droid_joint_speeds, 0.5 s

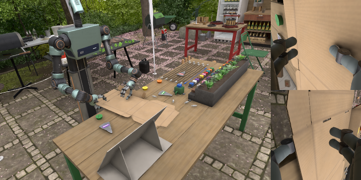R joints -4 16 96 64 -91 -89, 393 -150 31, -2 74 -67, -2 67 74, 52, tips 0 -37 146, 12 32 147, -12 32 147. L joints 14 -7 78 42 -89 -86, 497 14 40, 2 -75 -66, -2 66 -75, 57, tips 0 33 144, 12 -41 147, -12 -41 146. Torso joints 748. Base. Camera 1465 -907 832, -59 65 -48, 76 64 -8

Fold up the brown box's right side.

[0.01, -0.08, 0.22, -0.07, -0.12, 0.19, 0.67, 0.000, 0.008, -0.002, 0.000, 0.000, 0.000, 0.000, 0.000, 0.000, 0.01, 0.00, -0.01, 0.00, 0.00, 0.00, 0.36, 0.000, 0.020, 0.000, 0.000, 0.000, 0.000, 0.000, 0.000, 0.000, 0.000, 0.000, 0.000, 0.000]
